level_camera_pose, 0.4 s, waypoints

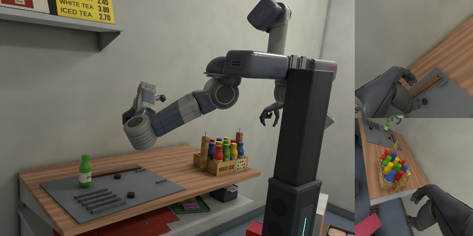R 558 318 1700, 0 100 0, -98 0 18, 38, tips 15 21 124, 24 73 125, 7 73 125, -9 40 66, -21 39 60. L -170 337 1342, 1 100 0, 59 0 -81, 41, tips 15 -19 124, 24 -74 125, 6 -74 126, -10 -41 66, -22 -39 60. Base. Camera 564, 1 19 98, 100 -8 0
R640579675500600500402500518038t500500500i500500500m500500500r500500500l500500500 L458584585501600500559500419041t500500500i500500500m500500500r500500500l500500500 B500500500

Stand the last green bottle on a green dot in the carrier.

Ri500499500m500499500r500500499l500500499 L428592564501600500577500436041l501500500
